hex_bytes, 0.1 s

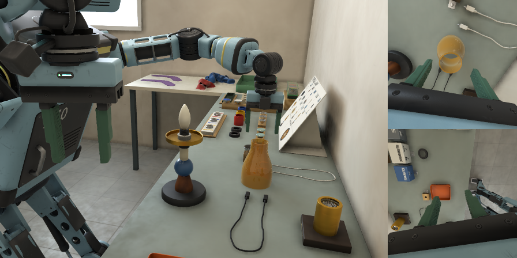R -145 172 387, 1 100 0, -100 1 -1, 51. L 228 337 971, 1 100 0, 98 -1 -18, 80. Base. Camera 529, 1 33 94, 100 -2 0

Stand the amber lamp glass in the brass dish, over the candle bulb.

85D8148008037F7814898800800800800800800454800800800
